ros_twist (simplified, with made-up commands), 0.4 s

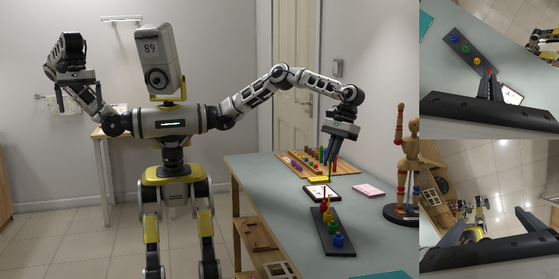R 282 -289 398, 0 0 -100, 0 -100 0, 110. L 453 498 205, 10 -37 -92, -95 -31 2, 4. Base. Camera 1483 -9 559, -96 11 -24, 13 99 -5

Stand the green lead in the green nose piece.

right_twist: {linear: {x: 0.000, y: 0.000, z: 0.000}, angular: {x: 0.00, y: 0.00, z: 0.00}}
right_gripper: {position: 0.110}
left_twist: {linear: {x: 0.239, y: -0.090, z: -0.038}, angular: {x: 0.00, y: 0.01, z: 0.95}}
left_gripper: {position: 0.000}
cmd_vel: {linear: {x: 0.000, y: 0.000}, angular: {z: 0.000}}
